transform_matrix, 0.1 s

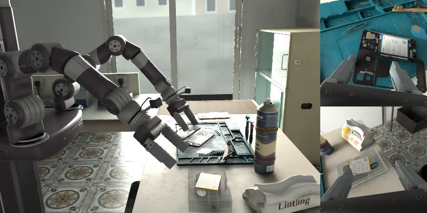R 594 -391 146, 74 -24 -62, -31 -95 0, 94. L 641 121 44, 55 -32 -78, -50 -87 0, 77. Camera 616 -1124 496, -8 96 -28, 100 7 -4
right matrix: 0.593 -0.314 0.742 0.594 -0.197 -0.950 -0.244 -0.391 0.781 -0.001 -0.624 0.146; gripper: 0.094
left matrix: 0.671 -0.502 0.546 0.641 -0.387 -0.865 -0.319 0.121 0.632 0.003 -0.775 0.044; gripper: 0.077

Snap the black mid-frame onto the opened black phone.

right matrix: 0.593 -0.314 0.742 0.594 -0.198 -0.950 -0.243 -0.391 0.781 -0.002 -0.625 0.146
left matrix: 0.665 -0.515 0.541 0.667 -0.398 -0.857 -0.327 0.106 0.632 0.002 -0.775 0.051; gripper: 0.072
